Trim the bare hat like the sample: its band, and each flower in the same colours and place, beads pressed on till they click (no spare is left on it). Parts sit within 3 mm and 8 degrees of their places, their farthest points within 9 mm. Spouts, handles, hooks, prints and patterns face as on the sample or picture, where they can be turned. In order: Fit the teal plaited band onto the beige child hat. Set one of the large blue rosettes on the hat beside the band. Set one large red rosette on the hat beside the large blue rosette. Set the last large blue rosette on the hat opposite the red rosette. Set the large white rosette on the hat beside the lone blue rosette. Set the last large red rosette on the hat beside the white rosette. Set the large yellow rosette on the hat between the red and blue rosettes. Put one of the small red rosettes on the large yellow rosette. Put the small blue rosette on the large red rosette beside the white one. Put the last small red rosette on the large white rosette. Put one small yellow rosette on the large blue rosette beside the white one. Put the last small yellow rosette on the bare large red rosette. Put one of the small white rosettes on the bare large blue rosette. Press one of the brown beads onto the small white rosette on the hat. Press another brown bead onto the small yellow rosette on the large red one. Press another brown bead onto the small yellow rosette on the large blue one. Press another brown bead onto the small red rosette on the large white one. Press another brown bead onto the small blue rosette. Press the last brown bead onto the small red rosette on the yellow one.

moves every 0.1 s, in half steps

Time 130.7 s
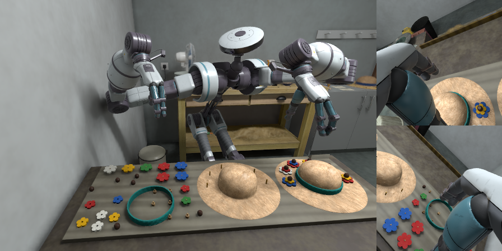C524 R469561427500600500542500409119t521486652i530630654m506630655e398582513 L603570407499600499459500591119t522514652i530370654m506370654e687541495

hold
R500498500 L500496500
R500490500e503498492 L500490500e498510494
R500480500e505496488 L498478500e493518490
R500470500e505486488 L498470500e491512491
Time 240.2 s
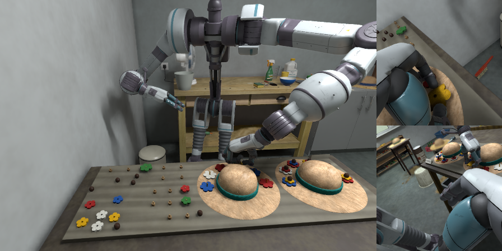C524 R478583509557562554566505425119t521486652i530630654m506630655e406571607 L551625422501599513598501482018t524468633i526415635m508446591e663506436

L498506498
L498504498
L498504498
L498504500
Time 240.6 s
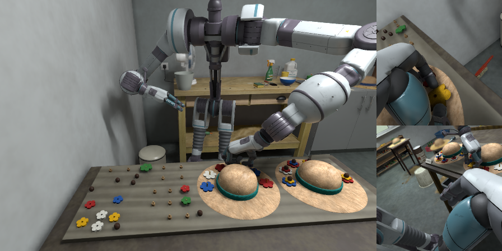C524 R478583509557562554566505425119t521486652i530630654m506630655e406571607 L551627421502599513598501482018t524468633i526415635m508446591e662507435

L500504500
L500502500
hold
hold
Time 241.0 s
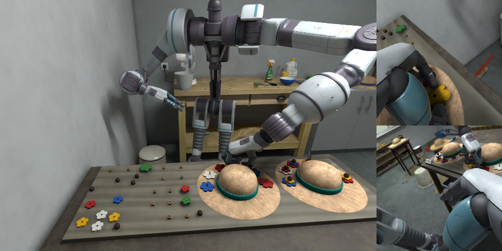C524 R478583509557562554566505425119t521486652i530630654m506630655e406571607 L551627421502599513598501482018t524468633i526415635m508446591e662508435

hold
L500502500
L500504500
L500504500
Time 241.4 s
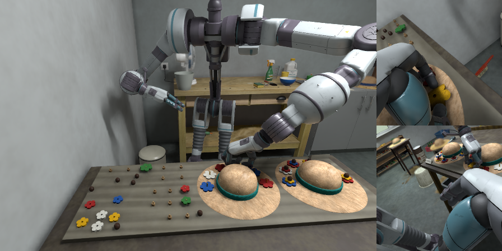C524 R478583509557562554566505425119t521486652i530630654m506630655e406571607 L551627421502599513598501482018t524468633i526415635m508446591e662508435

hold
hold
hold
Lt500502500i500498501
Lt500506501i499494502m500500501
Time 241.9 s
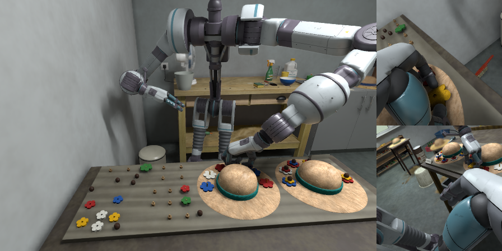C524 R478583509557562554566505425119t521486652i530630654m506630655e406571607 L551628421502599513598501482018t524469633i526415635m508446591e662508435

Lt499508502i498492502m500500502
Lt500507502i499493502
hold
Lt500502500
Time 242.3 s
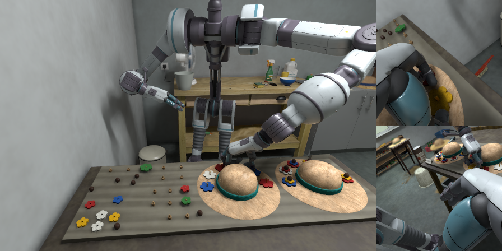C524 R478583509557562554566505425119t521486652i530630654m506630655e406571607 L551628421502599513598501482031t524477636i524406637m508446593e662508435

hold
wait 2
L500482500t500498500i500501500
L500462500t500496499i500504499m500500498
L498434498500502500500t500498500i500501500m500499500e517466509
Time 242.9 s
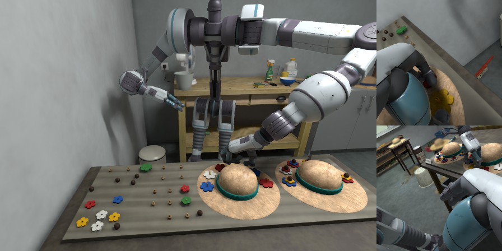C524 R478583509557562554566505425119t521486652i530630654m506630655e406571607 L551624421501599513598501482029t524476635i524407637m508446593e663506436

L492420497t500496499i500503499m500500498e512460505
L464426479500504500500t501494499i501505499m500500496e487468485
L437446458500504500500t501493498i501507498e455482461
L416468442502504500500t500495497i501506496m500500496e428496443
